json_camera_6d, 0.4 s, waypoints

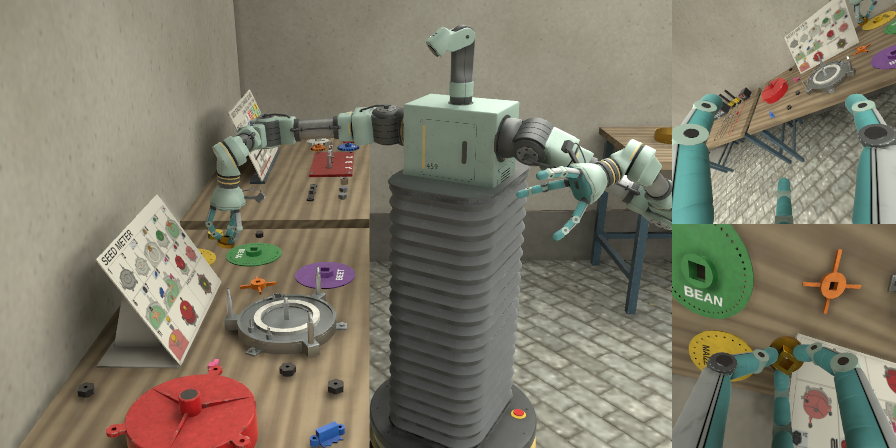R -303 35 1889, -9 93 36, -26 33 -91, 20, tips 0 -16 144, 18 10 146, -16 6 144. L 445 -48 1481, -91 39 -12, -23 -25 94, 142, tips 0 82 147, 71 -41 147, -71 -41 147. Base. Camera 844, -3 -93 -37
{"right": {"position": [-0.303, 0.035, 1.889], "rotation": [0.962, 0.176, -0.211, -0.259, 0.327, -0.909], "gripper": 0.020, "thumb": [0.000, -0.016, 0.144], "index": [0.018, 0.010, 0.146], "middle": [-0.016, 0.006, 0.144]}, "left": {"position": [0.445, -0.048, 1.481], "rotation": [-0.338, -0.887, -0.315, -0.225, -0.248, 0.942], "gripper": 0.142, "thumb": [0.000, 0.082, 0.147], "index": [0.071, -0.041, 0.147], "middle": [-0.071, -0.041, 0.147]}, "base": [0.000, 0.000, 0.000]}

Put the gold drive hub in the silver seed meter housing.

{"right": {"position": [-0.210, 0.086, 1.749], "rotation": [0.986, 0.122, -0.112, -0.147, 0.330, -0.933], "gripper": 0.005, "thumb": [0.000, -0.011, 0.142], "index": [0.001, 0.004, 0.138], "middle": [-0.003, 0.003, 0.138]}, "left": {"position": [0.445, -0.048, 1.481], "rotation": [-0.337, -0.887, -0.316, -0.225, -0.250, 0.942], "gripper": 0.142, "thumb": [0.000, 0.082, 0.147], "index": [0.071, -0.041, 0.147], "middle": [-0.071, -0.041, 0.147]}, "base": [0.000, 0.000, 0.000]}
